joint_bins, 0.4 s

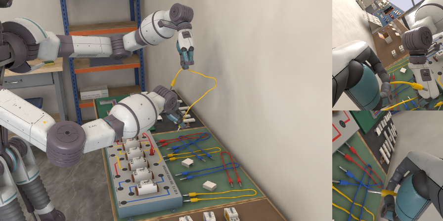R joints 69 11 -72 80 79 -47 -68, 702 273 161, 49 28 -83, -41 91 6, 0, tips 24 43 132, 27 70 135, 9 55 79. L joints 75 53 -45 89 96 -84 -30, 708 307 413, 1 -3 -100, -47 88 -3, 0, tips 24 -48 134, 28 -64 136, 9 -56 78. Torso joints 568. Base. Camera 1005 -1167 843, -24 89 -38, 97 24 -4

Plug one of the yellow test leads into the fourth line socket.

111 174 138 197 86 160 149 0 128 128 128 128 128 128 128 128 128 129 126 123 148 125 134 149 0 128 128 128 128 128 128 128 128 128 128 128 128 128
